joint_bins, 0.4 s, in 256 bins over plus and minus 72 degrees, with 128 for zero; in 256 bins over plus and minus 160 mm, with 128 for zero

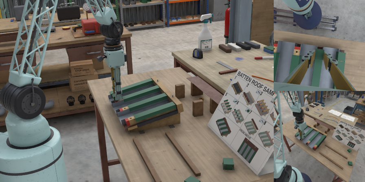R joints 17 20 135 0 25 -150, 514 -144 106, 0 0 -100, 72 69 0, 36. Torso joints 34. Base. Camera -902 -1069 816, 80 46 -38, 47 -88 -6

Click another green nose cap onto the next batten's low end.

128 130 129 128 124 127 39 128 128 128 128
